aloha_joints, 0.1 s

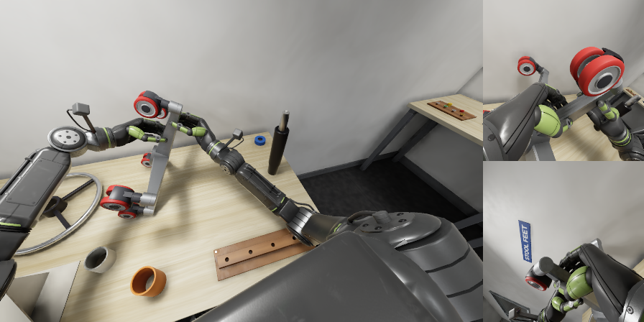R joints 22 13 -26 100 23 -2 107, 572 -29 341, 29 84 46, 94 -33 1, 19, tips 16 27 124, 23 60 125, 5 61 125, -12 62 122, -27 62 109. L joints 62 30 -52 75 106 -51 23, 586 22 285, -30 -83 -47, -94 34 -1, 22, tips 16 -30 124, 22 -67 125, 4 -68 125, -12 -68 122, -28 -67 109. Torso joints 363. Base. Head -25 48. Camera 95 -33 630, 60 -28 -74, -42 -91 0
[1.088, 0.529, -0.900, 1.307, 1.849, -0.891, 0.407, 0.23, 0.016, -0.030, 0.124, 0.022, -0.067, 0.125, 0.004, -0.068, 0.125, -0.012, -0.068, 0.122, -0.028, -0.067, 0.109, 0.387, 0.230, -0.457, 1.745, 0.397, -0.028, 1.866, 0.19, 0.016, 0.027, 0.124, 0.023, 0.060, 0.125, 0.005, 0.061, 0.125, -0.012, 0.062, 0.122, -0.027, 0.062, 0.109, 0.363, 0.000, 0.000, 0.000, -0.436, 0.837]

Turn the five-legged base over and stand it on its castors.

[1.089, 0.531, -0.884, 1.310, 1.868, -0.893, 0.433, 0.08, 0.023, -0.071, 0.102, 0.020, -0.044, 0.117, 0.005, -0.056, 0.121, -0.012, -0.063, 0.120, -0.027, -0.062, 0.109, 0.411, 0.237, -0.449, 1.788, 0.398, -0.120, 1.866, 0.04, 0.020, 0.067, 0.104, 0.019, 0.035, 0.114, 0.005, 0.050, 0.120, -0.012, 0.055, 0.120, -0.027, 0.058, 0.108, 0.363, 0.000, 0.000, 0.000, -0.434, 0.837]
